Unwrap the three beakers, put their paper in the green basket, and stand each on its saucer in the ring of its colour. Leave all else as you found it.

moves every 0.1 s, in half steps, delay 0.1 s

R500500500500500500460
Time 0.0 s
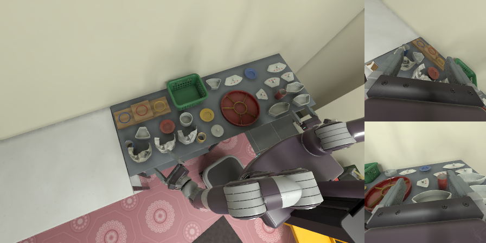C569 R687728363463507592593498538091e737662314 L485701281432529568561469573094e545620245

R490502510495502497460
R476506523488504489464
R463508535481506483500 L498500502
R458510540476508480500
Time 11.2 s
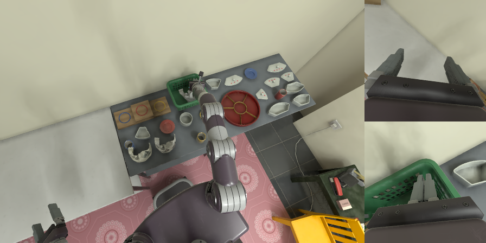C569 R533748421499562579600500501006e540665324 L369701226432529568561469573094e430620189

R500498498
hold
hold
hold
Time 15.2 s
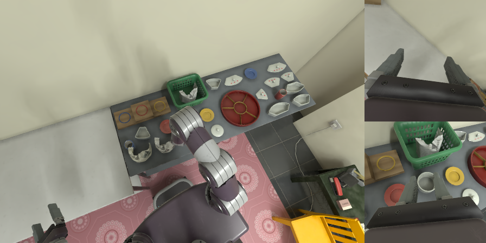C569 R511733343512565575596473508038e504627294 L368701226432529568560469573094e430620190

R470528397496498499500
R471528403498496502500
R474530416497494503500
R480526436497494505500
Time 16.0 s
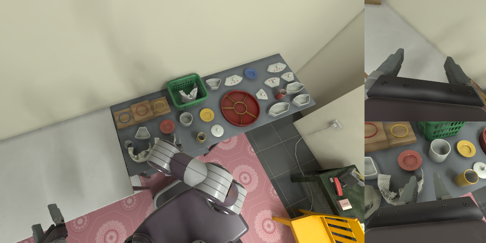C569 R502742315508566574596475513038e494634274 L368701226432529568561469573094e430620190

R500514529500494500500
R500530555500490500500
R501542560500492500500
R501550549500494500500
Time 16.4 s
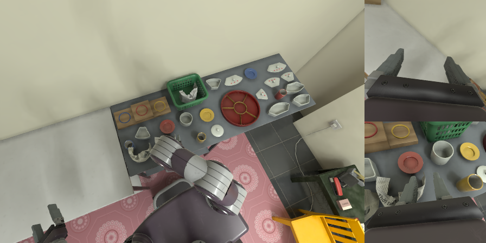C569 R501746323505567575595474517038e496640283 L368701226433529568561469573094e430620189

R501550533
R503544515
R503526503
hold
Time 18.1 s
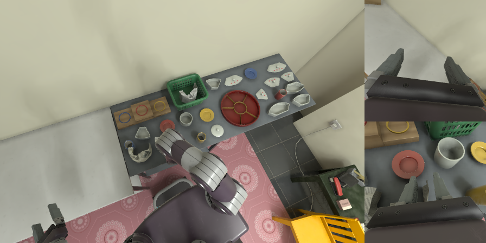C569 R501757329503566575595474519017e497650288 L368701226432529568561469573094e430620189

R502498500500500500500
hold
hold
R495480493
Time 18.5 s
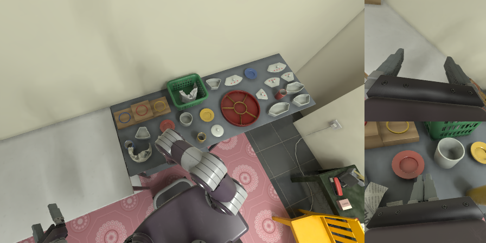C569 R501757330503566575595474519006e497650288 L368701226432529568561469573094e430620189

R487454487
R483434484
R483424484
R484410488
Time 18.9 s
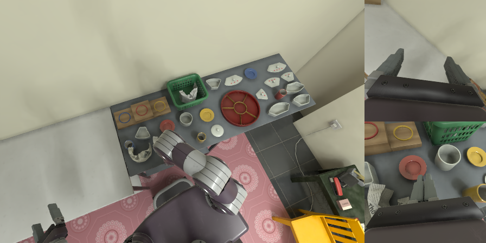C569 R497744326503566575595474519006e497637282 L368701226432529568561469573094e429620190

R489400495
R499398514500502500500
R509400535502504502500
R518414557501506504500
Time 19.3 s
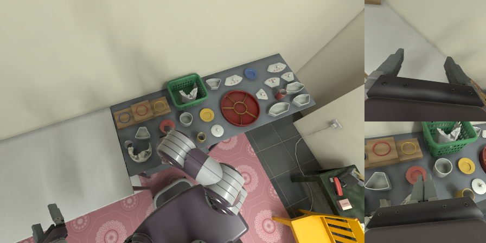C569 R496723329503566575595475518006e506617277 L368701226433529568561469573094e429620189

R526430578503508505500
R531450591505508507500
R533466598505508507500
R536480603503508507500
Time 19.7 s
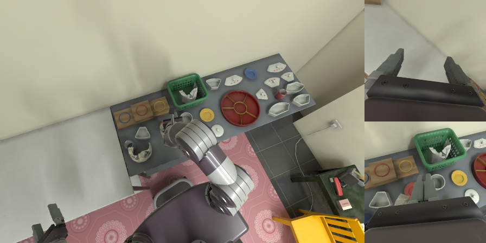C569 R502711348504565576597480512006e517610283 L368701226433529568561469573094e429620189

R536488603504508509500
R536494603504510509500
R536496603504510509500
R536496603504508509500
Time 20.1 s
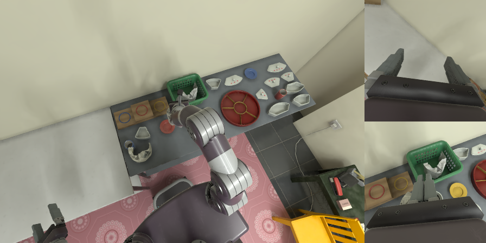C569 R509710371505564576599486505006e523614294 L368701226433529568561469573094e430620189

R536496603505508507500
R536496603505508507500
R535496600504508509500
R537496601504508509500
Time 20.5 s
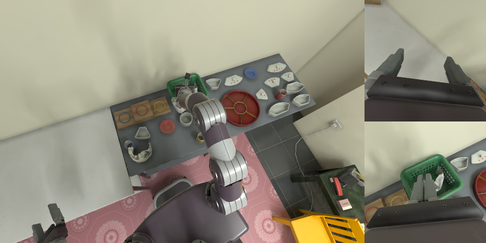C569 R516710394506563577600492499006e528622305 L368701226433529568561469573094e430620189

R535496600504508509500
R533506598504508509500
R532520593506508508500
R525546571505506507500
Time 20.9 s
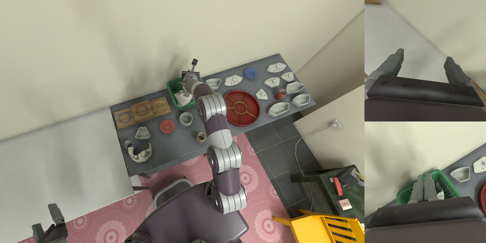C569 R524712415507562578600498492006e532634316 L368701226433529568561469573094e430620189

R513570542503504505500
R507582516
R502584498
R498586491
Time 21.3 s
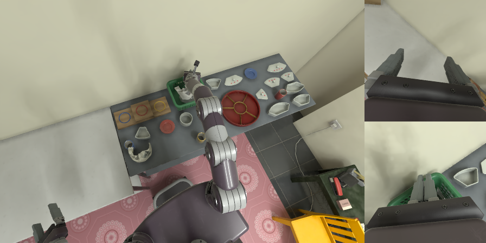C569 R526729421508562578600500491006e533651321 L369701227432529568561469573094e430619189

R498588491
R498582491
R498572491
R499548494
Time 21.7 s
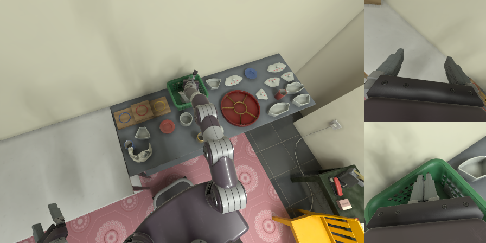C569 R526749419508562578600500491006e533667321 L369701227432529568561469573094e430620189

R499520496
hold
hold
hold
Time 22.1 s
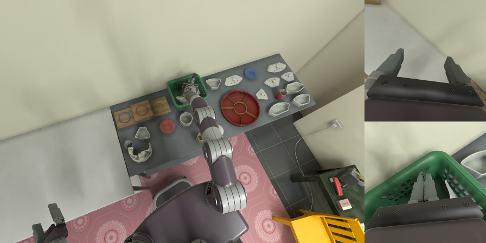C569 R526750419507561579600500491006e533670321 L369701226432529568561469573094e430620189

hold
hold
R501498496
hold
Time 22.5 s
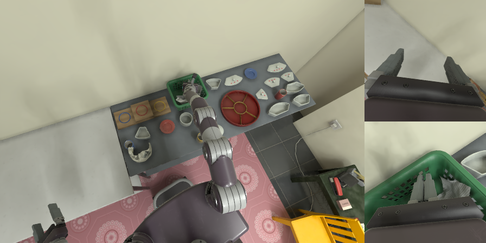C569 R526750419507561579600500491006e532670321 L368701226432529568561469573094e430620189

hold
hold
hold
hold
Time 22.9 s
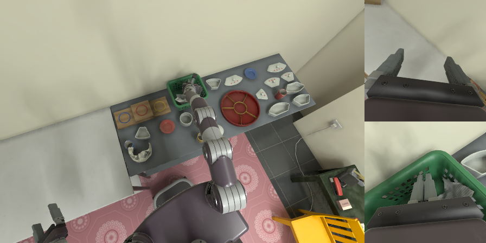C569 R525750419507561579600500491006e532670321 L368701226432529568561469573094e430620189

hold
hold
hold
hold
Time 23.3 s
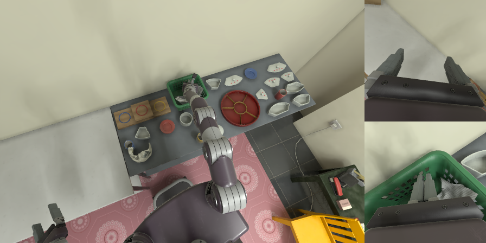C569 R525750419507561579600500491006e532670321 L368701226432529568561469573094e430620189

hold
hold
hold
hold
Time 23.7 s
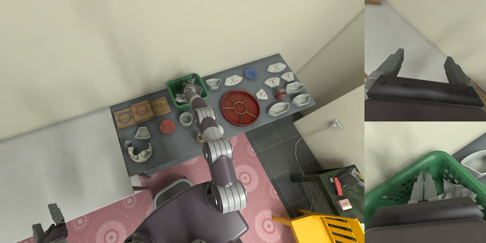C569 R525750419507561579600500491006e532670321 L368701226432529568561469573094e430620189

hold
hold
hold
hold
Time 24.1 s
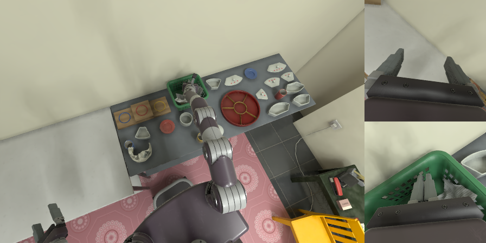C569 R525750419507561579600500491006e532670321 L368701226432529568561469573094e430620189

hold
hold
R500498498500500500532
hold
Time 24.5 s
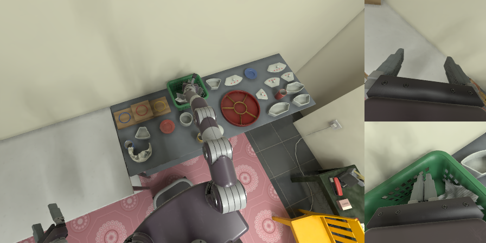C569 R525750419507561579600500491011e532670321 L368701226432529568561469573094e430620189

hold
hold
R501488494
R502458490
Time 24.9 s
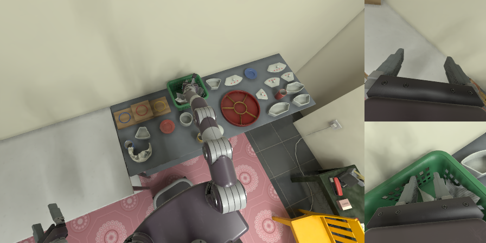C569 R525749419507562578600500491038e532669321 L368701227432529568561469573094e430620189

R501428486
R501408480
R495402468
R481418447
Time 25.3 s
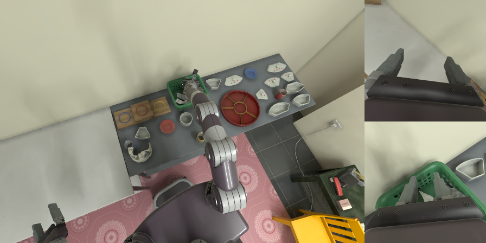C569 R525731415507561579600500491038e532650318 L369701226432529568561469573094e430620189

R465442429498498500500
R451466417
R446486414497498497500
R442500413497498495500
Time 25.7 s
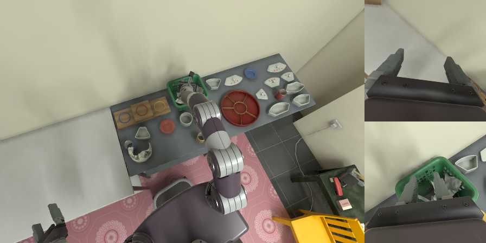C569 R515723398506561579600499493038e527636308 L368701226432529568560469573094e430620189

R439508415498496498500
R439512415498496498500
R437514414497496497500
R437516414497496497500
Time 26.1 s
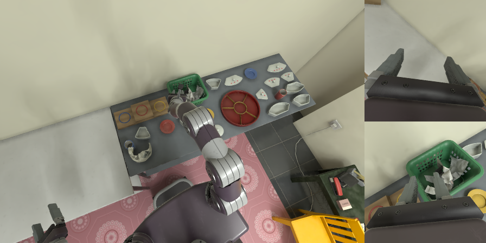C569 R501725379506562578600496496038e518632299 L368701226432529568560469573094e430620189

R439518415498498498500
R439520415498498498500
R440520413498496498500
R444520412498496498500
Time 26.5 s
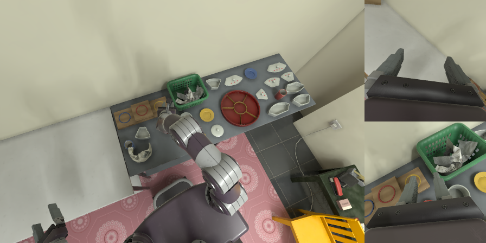C569 R488729361505562578600494498038e507632291 L368701226432529568560469573094e430620190

R449518409498498498500
R451520407498498498500
R453522407498498500500
R458522404
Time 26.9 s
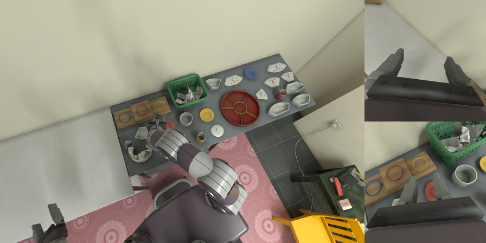C569 R477733341505563578600493500038e497634280 L368701226432529568560469573094e430620190

R463522401498498500500
R467522400
R471522401498500502500
R471522399
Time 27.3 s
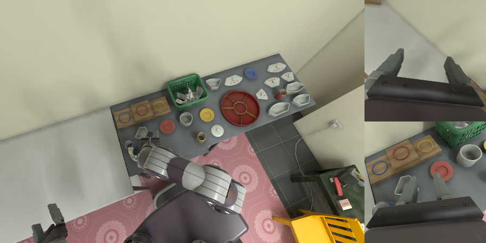C569 R469738319504563578600493501038e489637266 L368701226432529568560469573094e430620190

R475522404498500502500
R478520417498498502500
R484514437
R491508467
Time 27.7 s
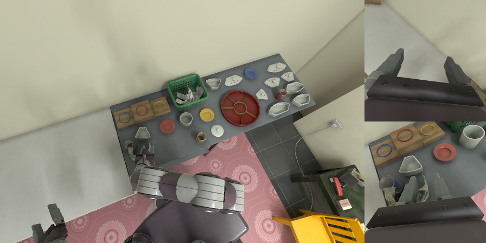C569 R464742302503563577600493501038e485640253 L368701226432529568560469573094e430619190

Re478492499
R502500498
R504500499498500500500e487494501 Le500500500
hold
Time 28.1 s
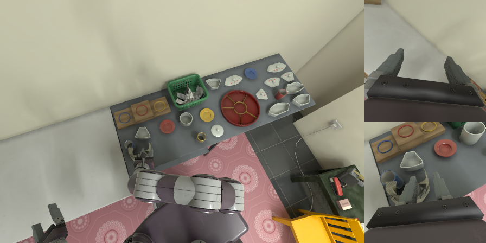C569 R463742301503564577600493501038e482639253 L368701226432529568561469573094e430619190

hold
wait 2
R502498500
R502496502
hold
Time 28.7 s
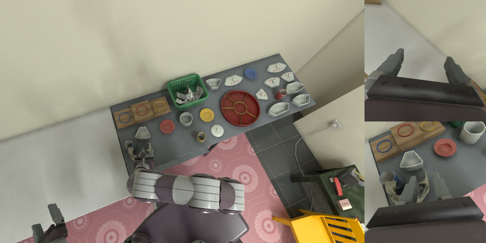C569 R463742301503564577600493501038e482639253 L368701226432529568561469573094e430620190

R504498501
hold
hold
R502514527
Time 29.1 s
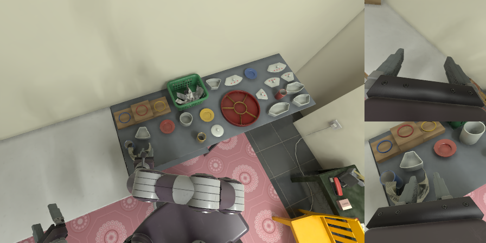C569 R464742301503564577600493501038e482639253 L368701226432529568561469573094e430620190

R503532552
R502544554
R502550546
R502548529
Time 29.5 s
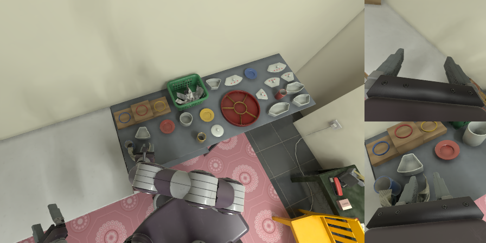C569 R463750310504564577600493501038e481648262 L368701226433529568561469573094e430619190

R503544515
R503524505
hold
R502500498
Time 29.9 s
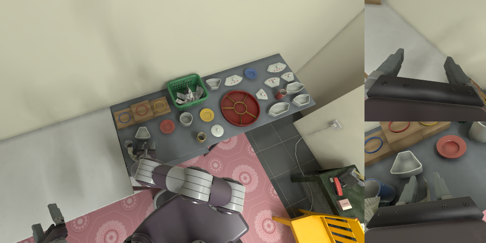C569 R464757314504564577600493501038e481654264 L368701226432529568561469573094e430620190

hold
hold
hold
R502498498500500502462
hold
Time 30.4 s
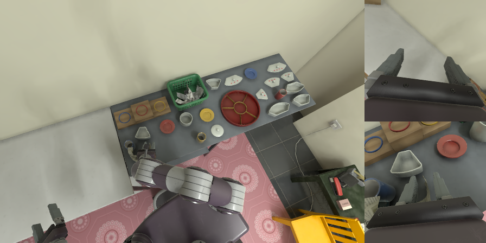C569 R463757314503564577600494501029e481654264 L368701226432529568561469573094e430620190

hold
hold
R501484494
R497460485
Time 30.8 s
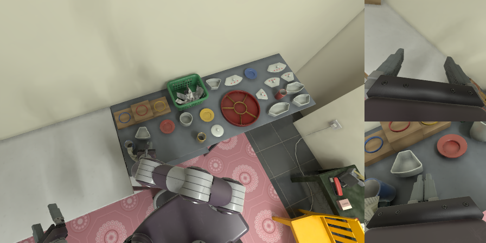C569 R463756313503564576600494501006e481653263 L368701226433529568561469573094e430620190

R492438480
R492424480
R493414484
R496402491
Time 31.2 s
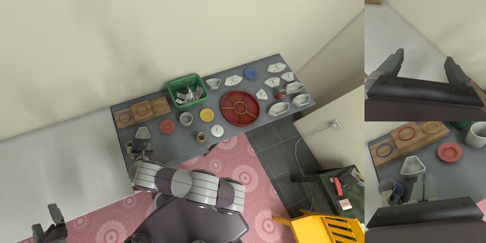C569 R461741309502564576600494502006e483638259 L368701226433529568561469573094e430620190

R502396502
R512398521
R525406543502504498500
R539424564502504500500
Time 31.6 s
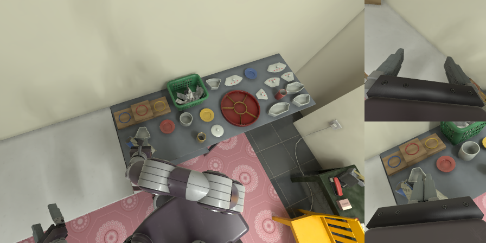C569 R463719313503564577600494501006e492620260 L368701226433529568561469573094e430620190

R548444578502504500500
R554464588502504500500
R557476593
R559484593503502503500
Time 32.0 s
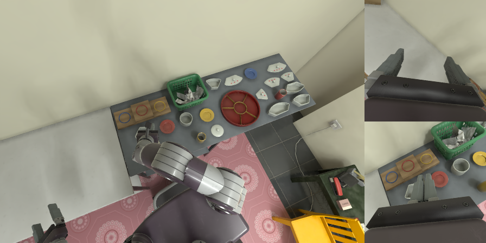C569 R474711332504564577600494499006e502614270 L368701226433529568561469573094e430620189

R557490591503504503500
R557496593
R557496593502502502500
R557496591502502502500
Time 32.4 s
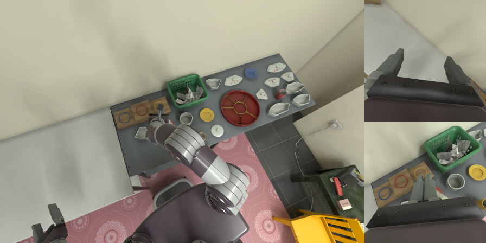C569 R486710352505564577600496497006e510615282 L368701226433529568561469573094e430620189

R559496591502502500500
R559496593504504501500
R557496591503504503500
R557496591
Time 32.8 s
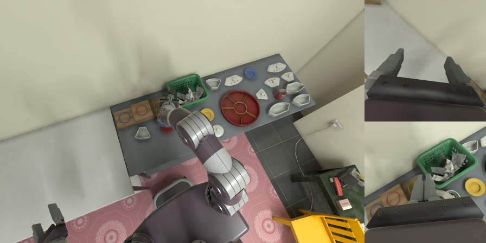C569 R498710373506563578600497494006e517618293 L368701226433529568561469573094e430620189

R557496591502502502500
R559496593
R559496593502502502500
R557496593503504503500
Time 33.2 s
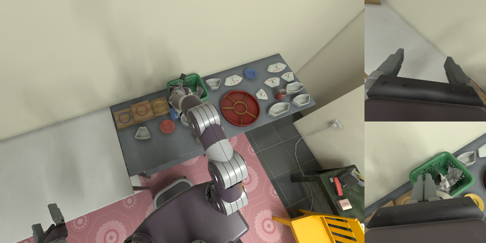C569 R510710393506563577600499493006e525624303 L368701226433529568561469573094e430620189

R557496593
R555496590
R553510584502502502500
R549532575
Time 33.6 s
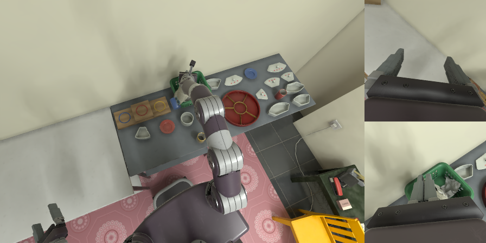C569 R522712413507563578600500491006e531633314 L368701226433529568561469573094e430620189

R535554555504502501500
R518572529
R506582508
R501584496
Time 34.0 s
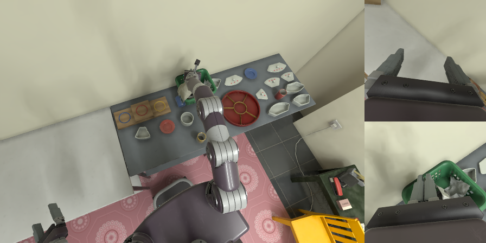C569 R527727421508562578599500490006e533650320 L369701227433529568561469573094e430620189

R500586492
R500586492
R497582493
R497576493e498570498
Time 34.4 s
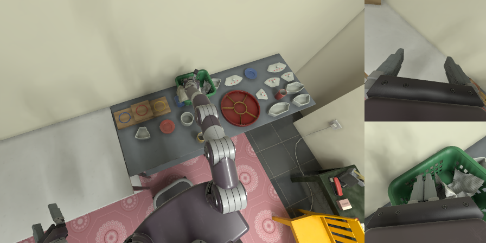C569 R527745419508562578599500490006e533667320 L369701226432529568561469573094e430620189

R497554493 Le498500500
R499524494
hold
hold
